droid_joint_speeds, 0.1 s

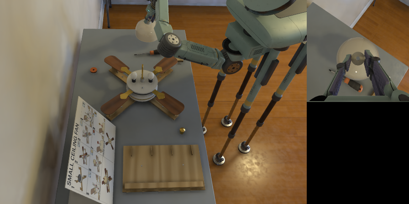R joints 11 109 81 99 85 76 -38, 472 -538 954, 11 -40 -91, -97 -26 0, 35. Torso joints 588. Base. Camera 1072 823 2042, -27 -54 -79, -92 39 5

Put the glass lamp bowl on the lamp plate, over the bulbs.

[-0.38, -0.14, -0.51, 0.26, 0.11, 0.46, -0.31, 0.77, -0.002, 0.000, 0.000, 0.00]
